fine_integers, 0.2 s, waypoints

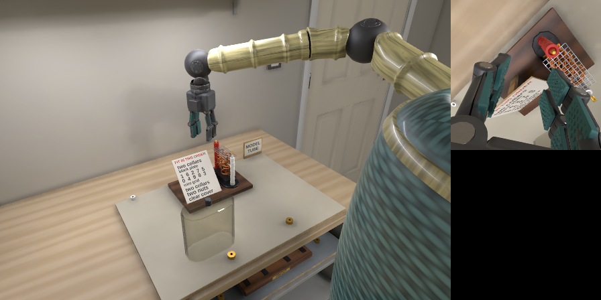R 790 158 207, 0 0 -100, -74 -67 1, 48. Base. Camera -105 398 648, 82 -29 -49, -34 -94 -2
78971,15842,20650,28656,-12726,-32,4832,0,0,0

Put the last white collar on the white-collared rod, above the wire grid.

78523,21564,20146,28657,-12733,4,4832,-5,0,-6
